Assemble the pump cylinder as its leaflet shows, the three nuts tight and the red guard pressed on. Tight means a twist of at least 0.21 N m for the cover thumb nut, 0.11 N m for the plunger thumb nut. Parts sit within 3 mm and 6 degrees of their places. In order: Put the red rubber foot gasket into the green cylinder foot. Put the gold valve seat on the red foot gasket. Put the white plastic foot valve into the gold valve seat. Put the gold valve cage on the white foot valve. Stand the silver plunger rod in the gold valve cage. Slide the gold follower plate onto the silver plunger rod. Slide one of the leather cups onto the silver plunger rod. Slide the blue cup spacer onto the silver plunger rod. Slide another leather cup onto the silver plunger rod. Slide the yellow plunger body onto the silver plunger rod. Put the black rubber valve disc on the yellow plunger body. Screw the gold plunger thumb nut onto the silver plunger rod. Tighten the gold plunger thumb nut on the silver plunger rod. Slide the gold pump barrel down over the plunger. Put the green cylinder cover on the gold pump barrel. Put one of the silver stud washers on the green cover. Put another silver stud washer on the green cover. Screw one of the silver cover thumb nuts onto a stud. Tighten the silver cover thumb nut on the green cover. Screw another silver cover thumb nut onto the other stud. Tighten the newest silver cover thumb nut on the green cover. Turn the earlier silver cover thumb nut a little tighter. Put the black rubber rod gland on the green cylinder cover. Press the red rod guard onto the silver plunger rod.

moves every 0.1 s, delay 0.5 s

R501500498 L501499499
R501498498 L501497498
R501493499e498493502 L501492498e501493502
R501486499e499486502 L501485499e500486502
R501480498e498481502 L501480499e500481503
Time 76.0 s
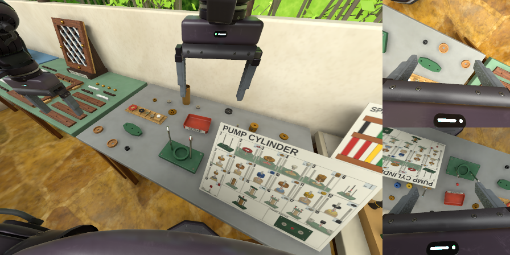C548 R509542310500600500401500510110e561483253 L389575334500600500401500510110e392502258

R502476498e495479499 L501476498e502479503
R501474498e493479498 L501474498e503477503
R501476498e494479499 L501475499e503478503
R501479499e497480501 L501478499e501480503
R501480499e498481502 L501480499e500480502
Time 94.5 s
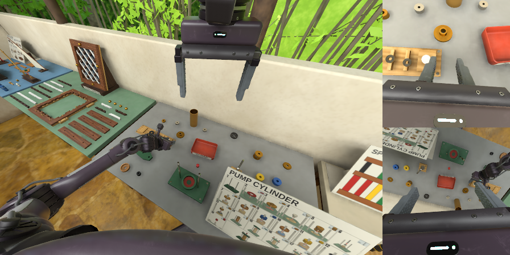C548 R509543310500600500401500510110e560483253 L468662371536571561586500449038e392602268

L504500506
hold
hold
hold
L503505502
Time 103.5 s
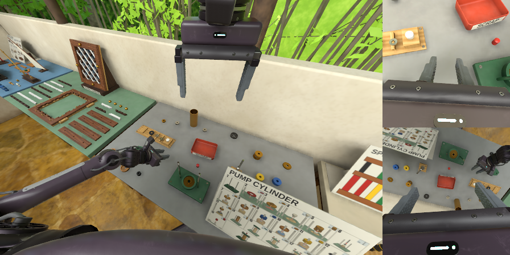C548 R509543310500600500401500510110e560484253 L462660347550571550571500429037e378588257

L498501517
L499500508
hold
hold
hold
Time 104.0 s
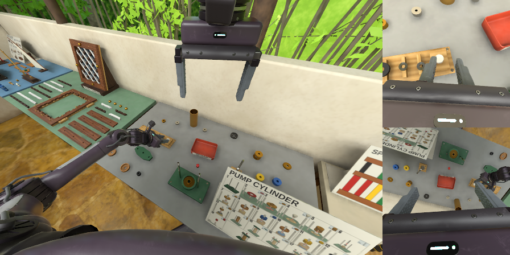C548 R509543310500600500401500510110e560484253 L458662373550571550571500430037e389597270

L503504501
L506510504
L508515505
L507517504
L504515502
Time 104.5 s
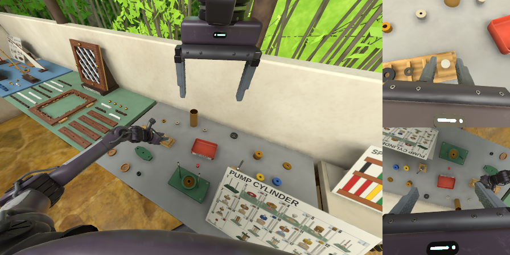C548 R509543310500600500401500510110e560483253 L458662376550571551572500430037e392597274

L501511500
L500506498500499501500
hold
hold
hold
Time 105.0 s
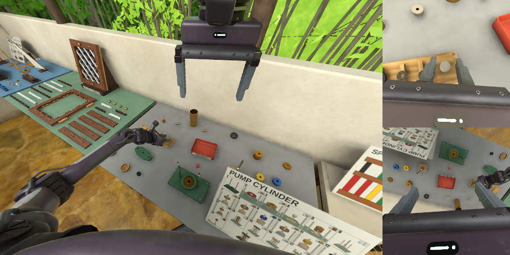C548 R509543310500600500401500511110e560483253 L460670378550571550572500430037e396600276

R505504500499495500500e500500500 L501499499500500500475
R510510501498489500460e504500498
R516517503497482500460e508501501
R521524504496476500460e509503505
R526530506495470499500
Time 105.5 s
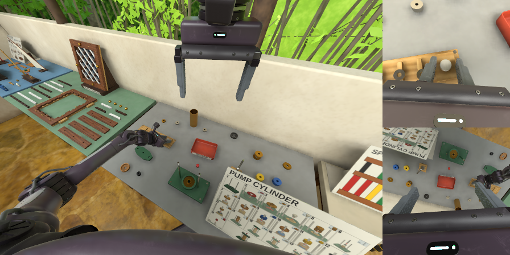C548 R509543310500600500401500510110e560483253 L460672379549571551572500431037e397601277

R530533508494465498464
R531535508494463497500e500505514
R531535508495463496500e502508519
R532535509496464495500e501508519
R533535509496464495500e501508517 L501498499
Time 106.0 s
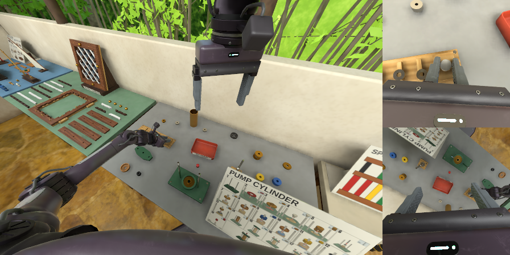C548 R516552312502600494403500478087e564484253 L460672379549571551572500431022e397601277

R533535510497463494500e504510518 L501493499
R532534511498463494500e506511517 L501487498
R531534511499463493500e510512516 L501485494
R531534511500463493500e515513516 L501487488
R531534511501463493500e521516515 L502489477
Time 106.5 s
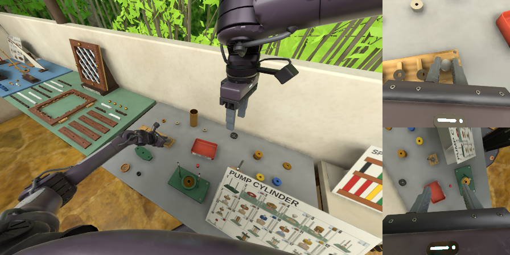C548 R533572318515598489440500420058e566487260 L460672378549571551572500431021e397601277

R531534512502464494500e527519514 L502491467501501500500
R530534513503464494500e532523512 L503492457
R529534514504463494500e539529510 L503493452500502499500
R528534514505463494500e549538506 L504493450
R528534514506463495500e557547498 L505494450500501500500
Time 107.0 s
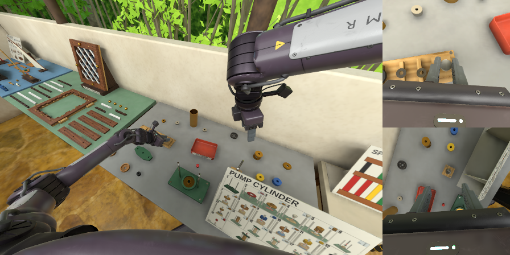C548 R551592325531595503508500400058e572493268 L460666375549571551572500431021e394599274

R527533513506465496500e560553487 L507495451
R526532512506466497500e559557474 L507495453500501500500
R524530512506467498500e550551463 L508496456
R523528511507469498500 L509496457500501500500
R520527510507470499500 L511497459
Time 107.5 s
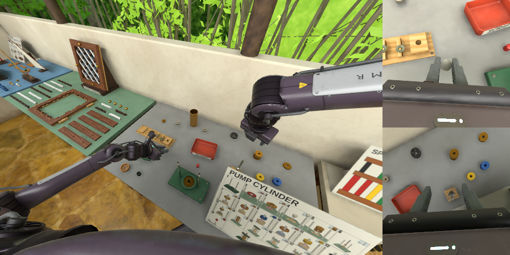C548 R566611333530590531571500430058e593508273 L462662350550571550571500429021e382592261

R518527510506470501500e523537460 L514498462500501500500
R519527510507470501500e516536467 L517498463
R522529510507468502500e510532476 L524499466
R524531510507464503500 L532501469500501500500
R525532510507463503500 L535501477
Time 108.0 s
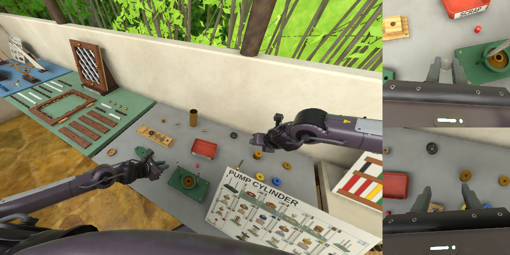C548 R579629340507585552599500486058e620534258 L465660326550571549570501428021e373581251

R524531510507464504500 L533502487
R521529507506467505500e491529528 L526502494e517530493
R517525505505471504500 L517501497
R514520501503478503500 L508500498
R507510501502486502500
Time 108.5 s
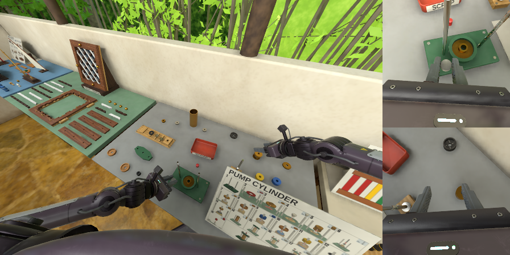C548 R591647346470578555588500548058e628551245 L479660307551571549569501427021e374585247

R503504499501493501500
R500501499
hold
L500500498
hold
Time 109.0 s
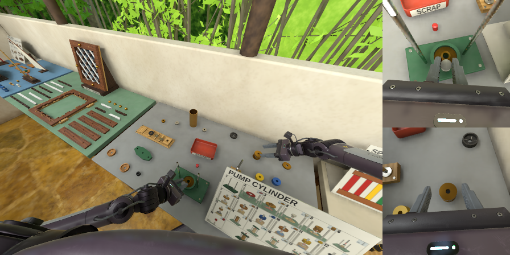C548 R600661349440571536551500586058e621562260 L490661305551571549569501427021e381598244

hold
hold
R499498499 L498500499
R498497498 L497500499
hold
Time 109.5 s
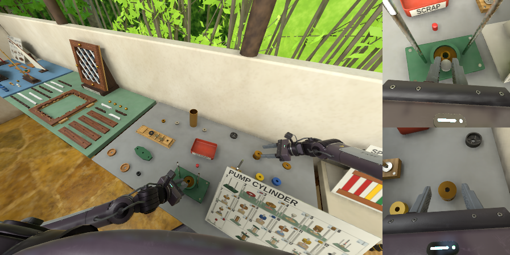C548 R601662349438570534548500588058e620564263 L490661305551571548569500427021e381598244

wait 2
R495504503 L504500504
R491510505 L509500508
R492515504 L512501512
R494517503 L513502512
R496515501 L509504508
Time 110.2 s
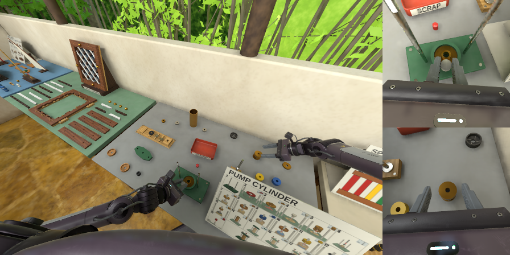C548 R601662349438570534548500588058e620563263 L489661305551571549569500427021e381598244

R498512499 L503506502
R499506498 L500507499
L499508499
L499508499
L499507499500500499515
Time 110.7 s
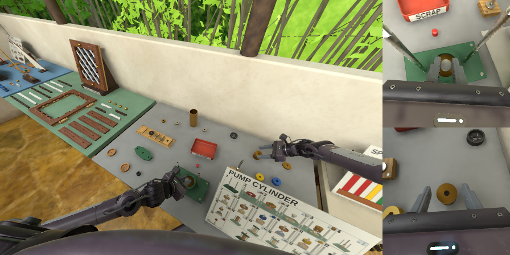C548 R598668351438570534548500588058e617568266 L495662309551571548569500427021e386604246

L499505499500500500509
hold
hold
hold
hold
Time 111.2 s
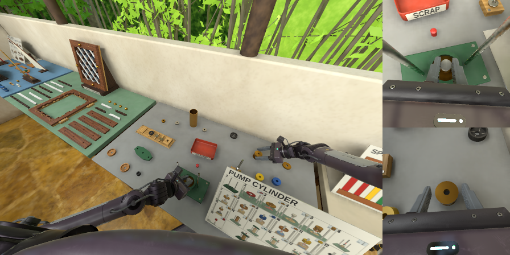C548 R597672351438570534548500588058e616571268 L496666311551571548569500427021e388606246

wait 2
R499499499500500500475 L495495495
L491490491
L488486487500503500500
L489481485500507499496
L494472485500514499500
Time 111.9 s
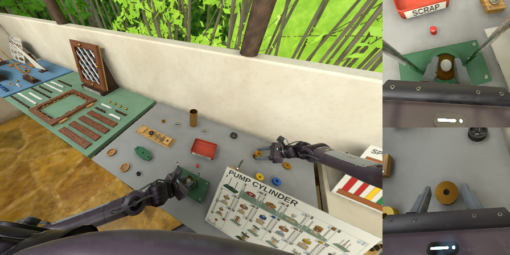C548 R597672351438570534548500588058e616571267 L496667310551571548569500427030e388606246

L501462486500521500500
L506454489500526500506
L508449494500528500500
L510450502500527500500
R499497499 L514453510499525501500
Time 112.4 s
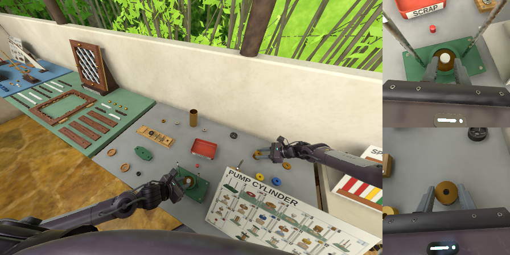C548 R598672351438570534548500588043e616571268 L491661306554571546565500424030e381598246

R500491500500501500500 L520461519499523501500
R501483501500503500500 L525471525500521500500
R503473501500510500500 L531484527500519500500
R507462501500517500500 L536497526500518500500e546498553
R513453502501522500500 L539510523500517500500e542487548
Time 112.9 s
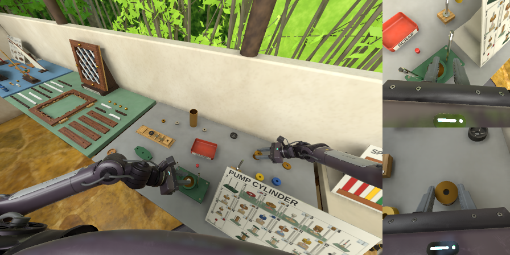C548 R598672351438570534548500588043e616571268 L495636302569570517524501403026e378588260

R518449503500524501500 L538520521500515500500e545490538
R521448504500526501500 L537528518500513500500e548498528
R523450505500526500500 L537533514501511500500e547496524
R526451505500526500500 L536536511501510500500e546493520
R527451504500526500500 L535537510501508500500e549495515
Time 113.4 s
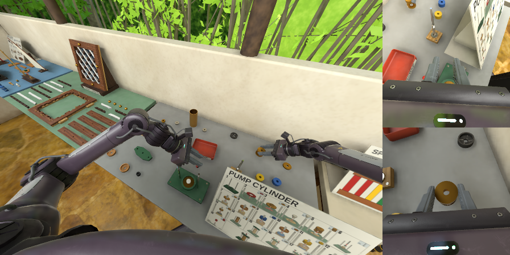C548 R599661351444571543561500579043e622563258 L510624315570571489484500401026e399593288

R528452503500526500500 L534539508501506499500
R528452503500526500500 L533539505501505499500
R528451503500527500500 L530536503501503500500
R527452502501526500500 L525531501500501500500
R523456502501523500500 L517523500500500500500e535495498
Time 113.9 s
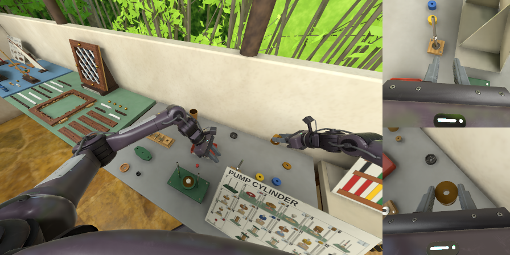C548 R612633354472571565592500540043e628555238 L532640325564571471460499408026e424589304

R519462502500520500500 L511515500501500500500e524492499
R514472502499515500500 L504506500
R508482501500510500500
R503491500
R500496499500501499500
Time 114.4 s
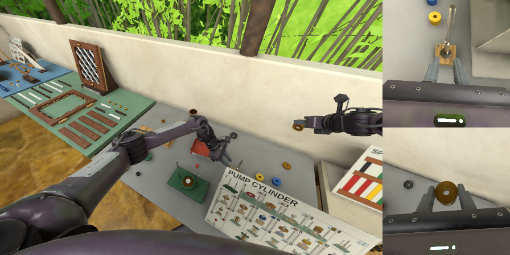C548 R628607356507571571599501490043e628553231 L549660328562571465452499413026e451589306

hold
hold
hold
hold
R497499499
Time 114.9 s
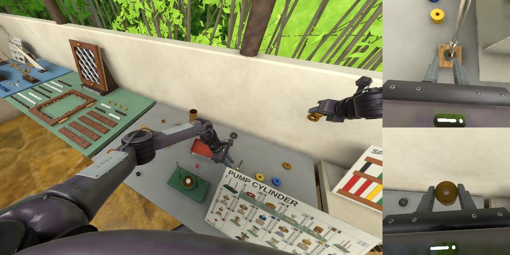C548 R636595357524571567594501466043e628550235 L553665328562571466451500413026e456587306

hold
L498498497
hold
hold
hold
L501501495
